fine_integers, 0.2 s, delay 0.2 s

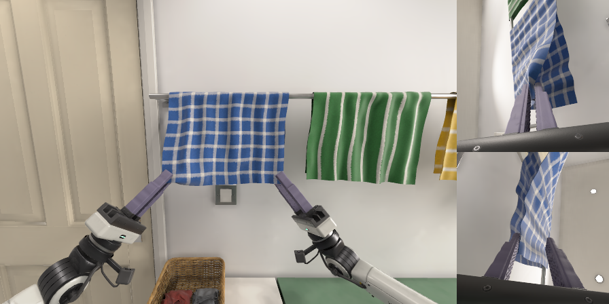R 628 -187 1258, 39 54 74, -90 7 42, 47. L 591 122 1278, 51 -61 61, 74 -5 -67, 9. Base. Head -4 8. Camera 162 -6 1403, 99 -7 -14, -7 -100 0
62800,-18732,125778,-1044,8087,15548,4675,59073,12168,127836,-695,10513,-17289,878,0,0,0,-702,1388

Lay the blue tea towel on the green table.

63435,-18711,126543,-1047,8090,15547,3675,59058,12154,127831,-696,10511,-17301,480,-20,0,2,-702,1390
